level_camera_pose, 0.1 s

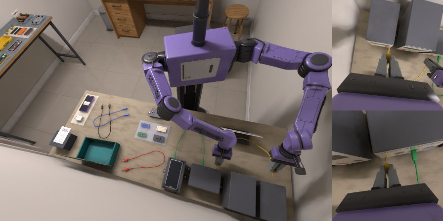R 203 948 124, -11 90 -41, -96 0 27, 12. L 428 813 74, -11 91 -41, -96 0 27, 12. Base. Camera 1851, -9 89 45, 99 10 0
R551737281489590459404500527012 L607703269489591459404500527012 B500500500

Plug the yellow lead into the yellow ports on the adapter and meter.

R551740280489590458404500526000 L607703269489591459404500527000
